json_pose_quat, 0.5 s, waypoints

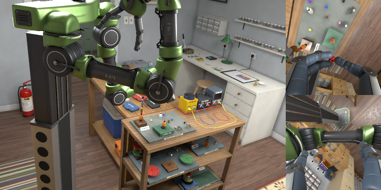R 308 -208 1679, -37 -2 -93, 93 0 -37, 126, tips 0 -75 145, 12 74 147, -12 74 147. L 439 470 1111, 4 -2 -100, 89 -46 5, 4, tips 0 11 129, 12 -10 131, -12 -10 131. Base. Camera 572 -1049 1884, -17 88 -44, 97 23 8
{"right": {"position": [0.308, -0.208, 1.679], "rotation": [0.126, -0.695, -0.695, 0.137], "gripper": 0.126, "thumb": [0.000, -0.075, 0.145], "index": [0.012, 0.074, 0.147], "middle": [-0.012, 0.074, 0.147]}, "left": {"position": [0.439, 0.470, 1.111], "rotation": [0.020, 0.855, 0.518, 0.010], "gripper": 0.004, "thumb": [0.000, 0.011, 0.129], "index": [0.012, -0.010, 0.131], "middle": [-0.012, -0.010, 0.131]}, "base": [0.000, 0.000, 0.000]}

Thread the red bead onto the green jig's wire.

{"right": {"position": [0.307, -0.208, 1.679], "thumb": [0.000, -0.075, 0.146]}, "left": {"position": [0.438, 0.469, 1.111], "rotation": [0.020, 0.855, 0.519, 0.011], "gripper": 0.000, "thumb": [0.000, 0.009, 0.128], "index": [0.012, -0.006, 0.128], "middle": [-0.012, -0.009, 0.130]}}
